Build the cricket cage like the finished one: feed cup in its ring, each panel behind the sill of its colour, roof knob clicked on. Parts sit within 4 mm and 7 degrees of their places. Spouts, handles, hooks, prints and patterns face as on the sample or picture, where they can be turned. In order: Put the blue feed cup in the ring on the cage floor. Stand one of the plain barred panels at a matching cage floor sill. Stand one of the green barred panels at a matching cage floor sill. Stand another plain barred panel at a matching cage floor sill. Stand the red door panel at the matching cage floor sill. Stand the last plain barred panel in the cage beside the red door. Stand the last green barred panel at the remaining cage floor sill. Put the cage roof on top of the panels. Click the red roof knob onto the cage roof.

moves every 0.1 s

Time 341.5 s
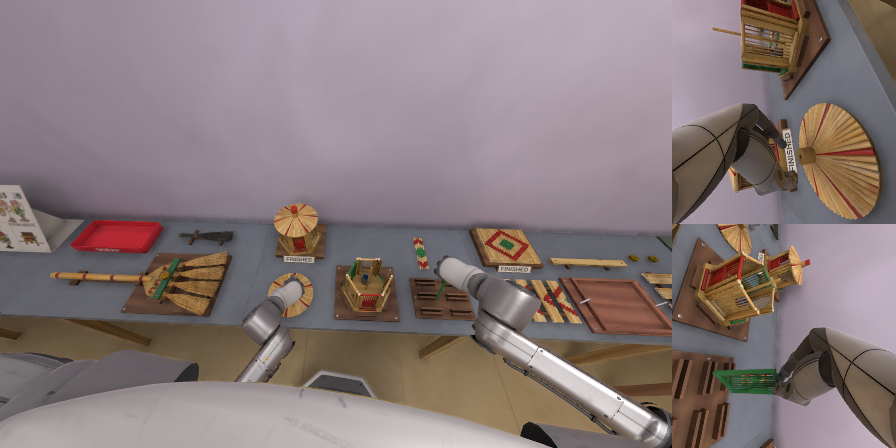C551 R583655327541580544425502566000t517540635i519558636m507548568r489546561e634607221 L453693333463571560414499448024t514477634i516421635m507453580r489457572e418640213

R479492508499479502500
R479492509499479502500
R479492509498480502500
R478492510498480502500
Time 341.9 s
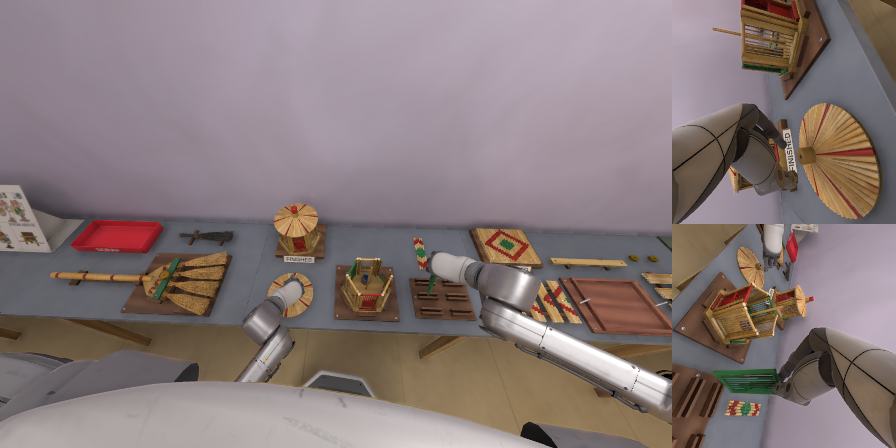C551 R572652332523582552408501538000t517540635i519558636m507548568r489546561e641596232 L453693333463571560414499448024t514477634i516421635m507453580r489457572e418640213

R478493510498480503500
R479493510499480502500
R479492509499479502500
R479492509498479502500
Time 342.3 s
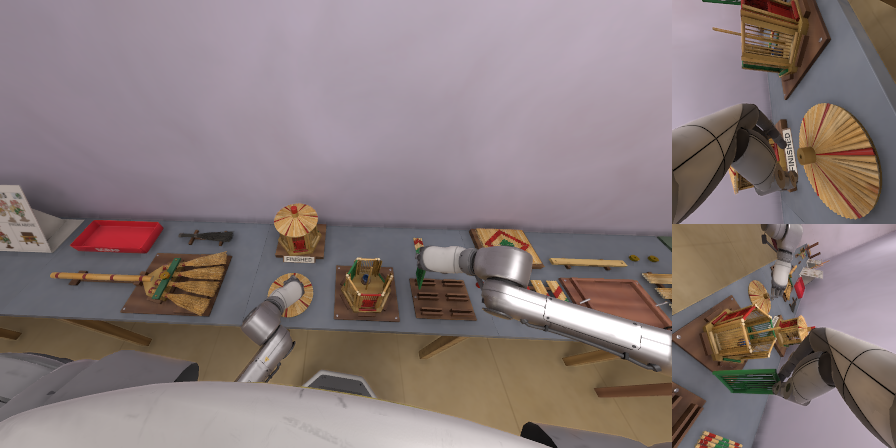C551 R564650335507583555401500514000t517540635i519558636m507548568r489546561e644584247 L453693333463571560414499448024t514477634i516421635m507453580r489457572e418640212

R478493510498480502500
R478493511498480502500
R478493510498480502500
R481494509499482501500
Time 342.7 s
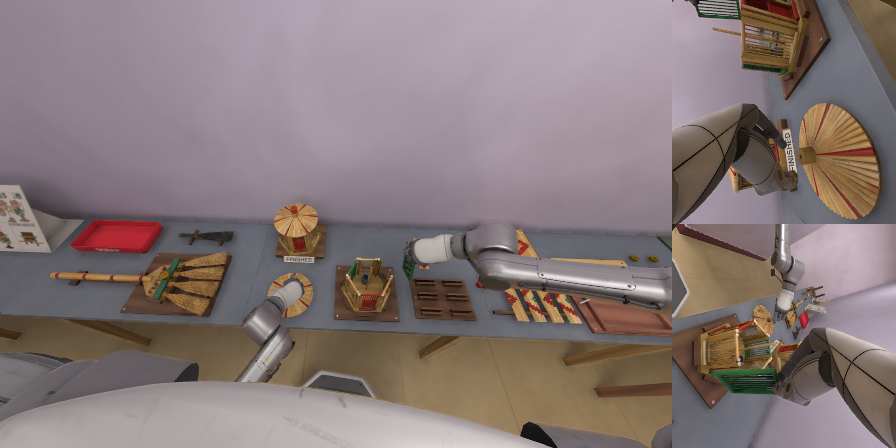C551 R553647340487584553402497481000t517540635i519558636m507548568r489546561e643567266 L453693333463571560414499448024t514477634i516421635m507453580r489457572e418640212

R484495508499485501500e482451551
R486495509499487500500e480462544
R481494511498485500500t504514495i501485494r500501500e482489532
R473495510498484501500e483515523
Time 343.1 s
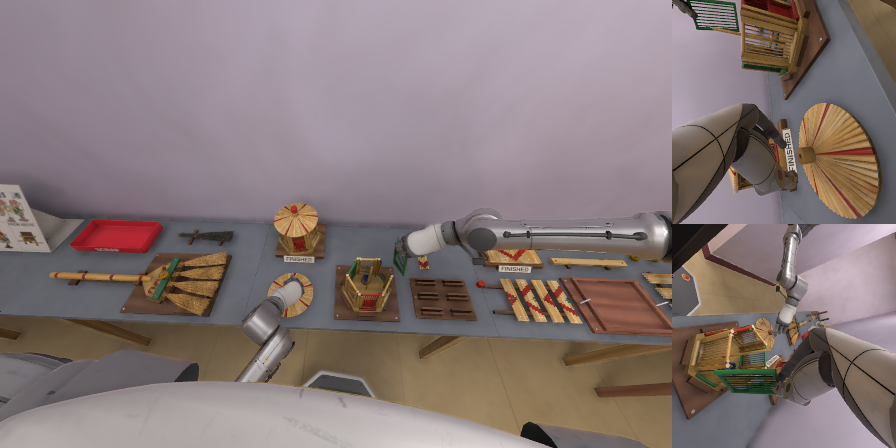C551 R546646344476584548408496461000t517540635i518558636m507548568r489546560e637554283 L453693332463571560414499448024t514477634i516421635m507453580r489457572e418640212

R473497508498487502500e485520518
R480501507499493501500
R489501504
hold
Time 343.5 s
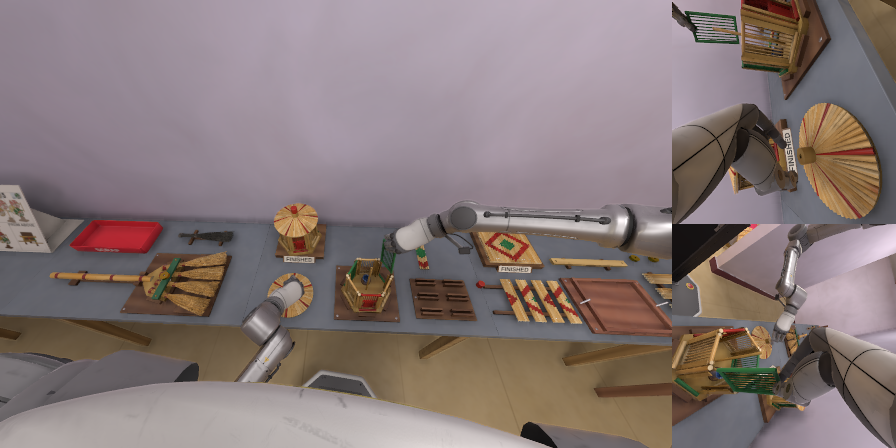C551 R539646346470584545412494453000t517540634i517558636m507548568r489547561e632560288 L453693332463571560414499448024t514477634i516421635m507453580r489457572e418640212

R499499499
hold
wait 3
L499500500
hold
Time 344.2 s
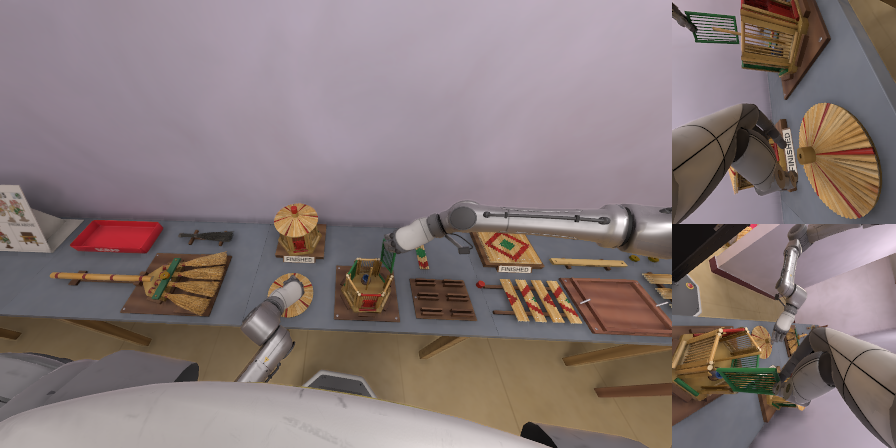C551 R539646346470584545412494453000t517540634i517558636m507548568r489547561e632560289 L453693333463571560414499448024t514477634i516421635m507453580r489457572e418640212

R499499499
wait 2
R499502498500498499500 L499505499
R498505498500497500500 L500511498t500499500i500502500
R498506500500497500500 L500515498t501496500i500505500
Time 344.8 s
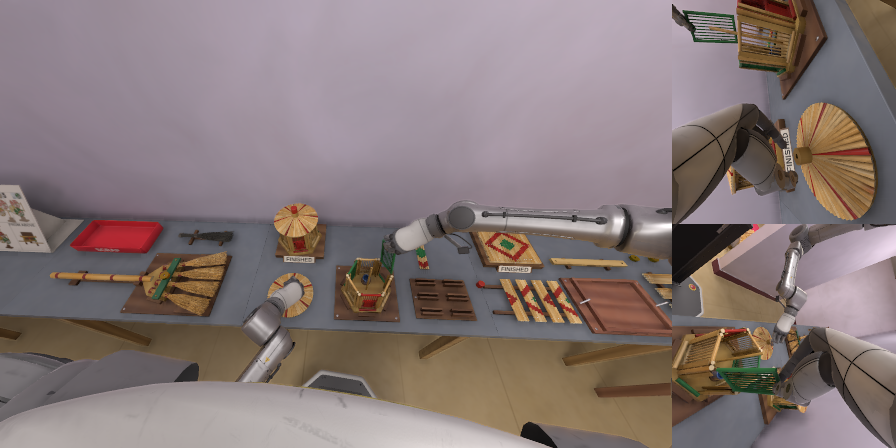C551 R539647346470585544413494451000t517540634i517558636m507548568r489547561e631561289 L453696332463571560414499448023t514477634i516421635m507453580r489457572e420640212

R498505501 L500516499i500505500
R498504500501500500500 L499512500501499499500t501496500i500505500
R500506497502501501500 L499507499t501497500i500505500
R502511494504500502500 L499502498500500500500t501497500i500505500
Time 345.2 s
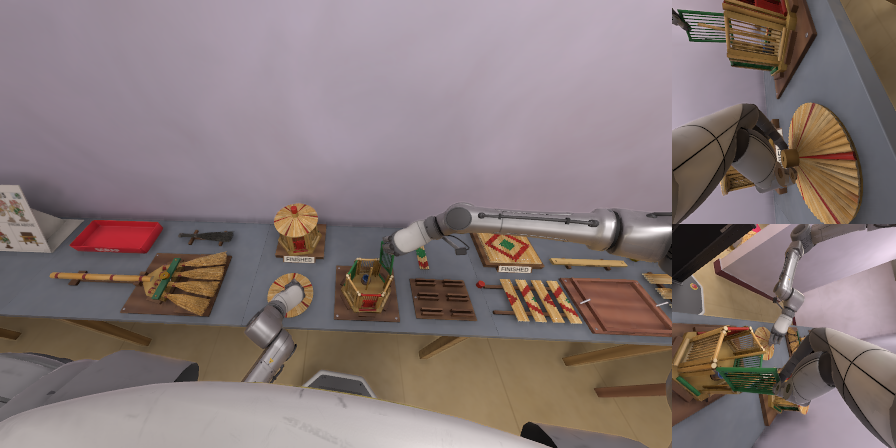C551 R538650346469584545413494450000t517540634i517558636m507548568r489547561e631564288 L453701332463571561415500448016t515472634i516427636m507453580r489457572e423641211

R504518491506500503500 Lt500497500i500505500
R504527490507500504500 Lt500497501i500506500
R504534491507500504500e501532485 Lt500501500i500502499
R502537494505500502500 L500500500t500496499i501505498r500500499
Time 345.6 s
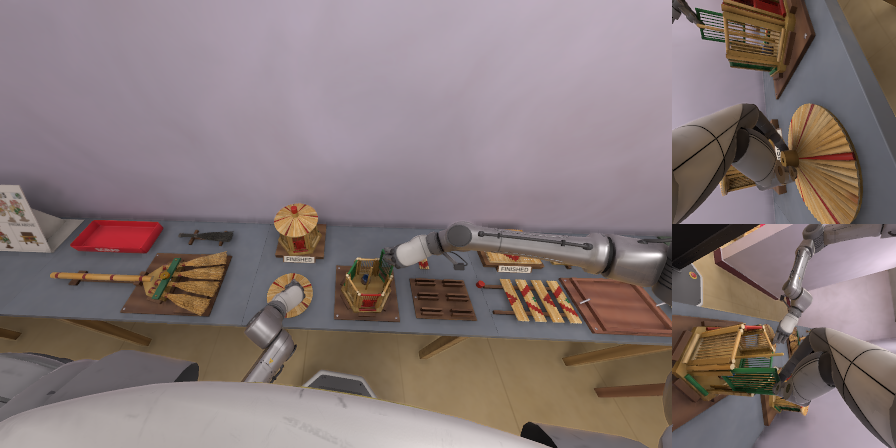C551 R540660344464578552414494450000t517540634i517558636m507548568r489547561e633574283 L453701332463571561415500448013t515471635i516431636m507453580r489457572e423641212

R501537497 Lt501490497i502509497m500500497r500500497
R499533498 Lt501486497i502512497
R499526498t503511496i502489496 Lt501487497m500500496r500500497
R499516499t501504499i501496499 Lt501487497m500500497r500500497
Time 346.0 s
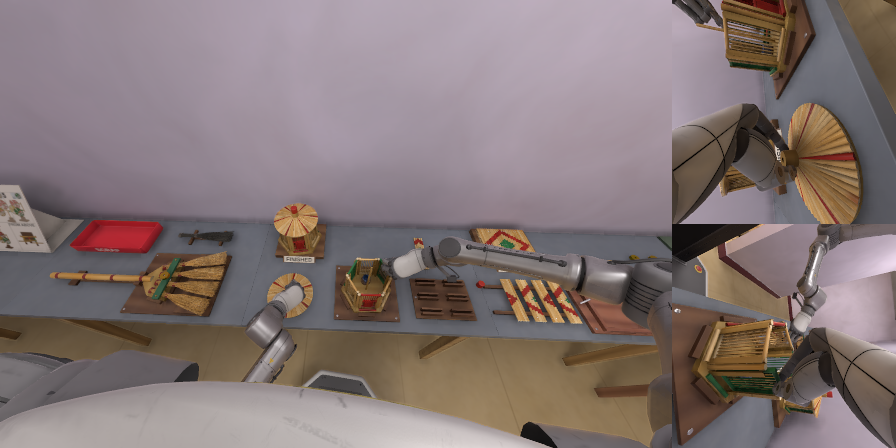C551 R540675343464577553414495449000t517540634i517558636m507548568r489547561e629586280 L453701332463571560415500448011t515470634i517432635m507453577r489457569e423641212

R499509499t500499500i500501500 Lt501488497m500500497r500500497
Lt501488497i501512496m500500497r500500497
Rt500499500 Lt501488497m500500497r500500497
Rt500499500i500501500 Lt501488497m500500497r500499497
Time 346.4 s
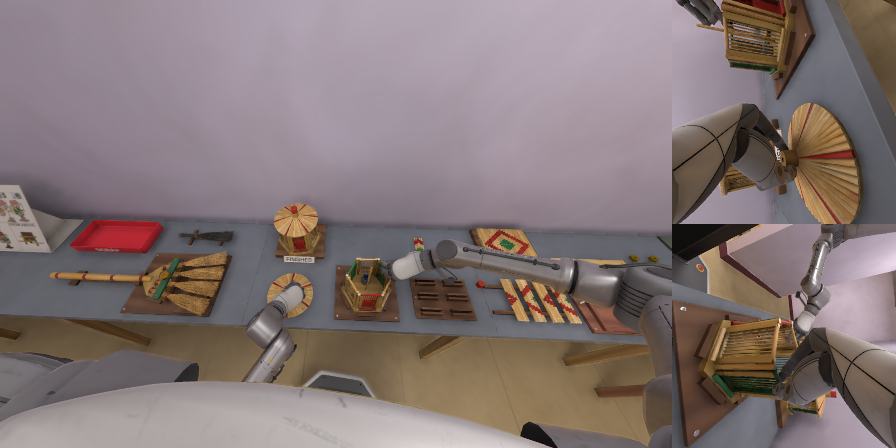C551 R540677343464577553414495450000t517538635i517560636m507548568r489547561e629588280 L453701332463571560415500448011t515469634i516433635m507453573r489456565e423641212

Rt500497500i500503500 Lt501488497m500500497r500499497
Rt499494500i499508499m500499503r500499503 Lt501488497m500500497r500499497
R500494499500500501500i499507499m500500505r500499506e501496501 L500494499t501488497m500499497r500499498
R501486499t500501500i499501500m500499508 L501486499t501488497
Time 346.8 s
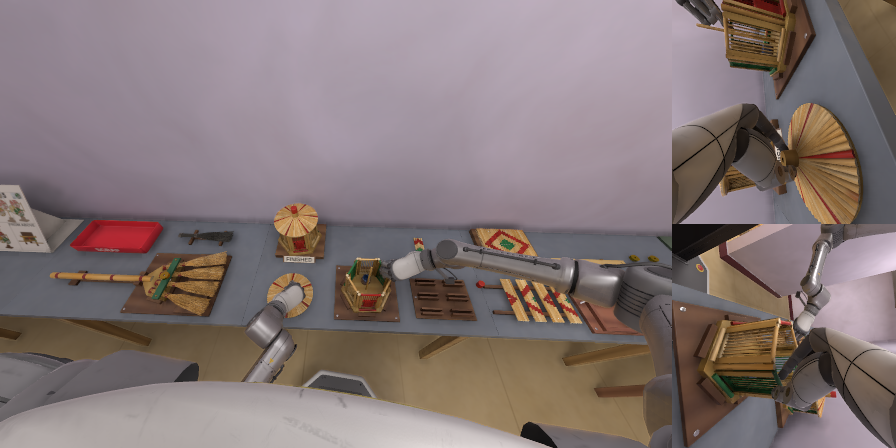C551 R540676343464577553414494450007t516533635i517566635m507548570r489546563e629587280 L453700332463571560415500448011t515469634i516433635m507453569r489455561e423641212

R502479497500504500500t500501500i500501500m500499507r500499506 L508474500500502500500t501488497r500498499
R504475494501510499500t500497500i500503500m500501504r500498505 L516463500500504500500t501488497
R504476492501513499500t499492499i500507499m500500502r500498504e505444523 L521460500500505500500t501488497
R504481490500512501500t498490500i499510500m500500502e489430542 L521464500500505499500t501488497
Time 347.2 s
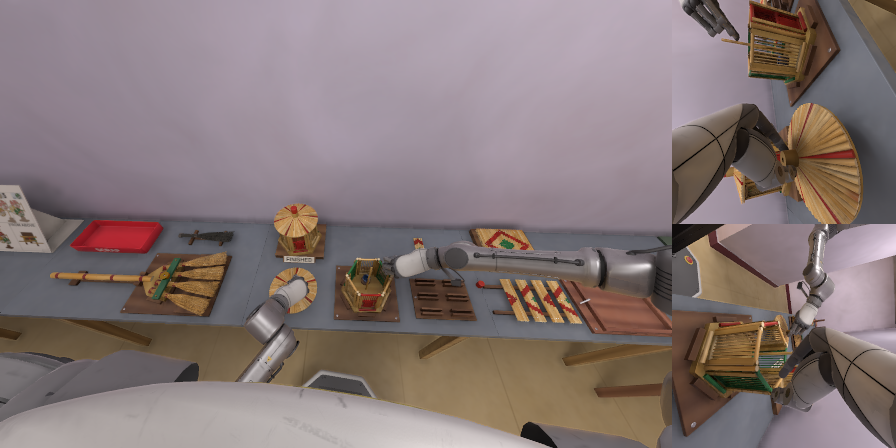C551 R542668342471576558408496460011t515531635i517569635m507548577r489544570e632572284 L459687333466571562412500452011t515469634i516433635m507452568r489453560e417640214

R507486489500512501500t498489500i499511500m500500502e478433545 L520468500500506499500t501488497
R513489488500515499500t498489500i499512500m500500502r500500501e479449532 L523466501500507500500t501488497
R517491485500518498500t498489500i500511500e486466518 L529460501500508500500t501488497
R519492482501519498500t498489499i500511500e493478509 L534456499500509500500t501488497
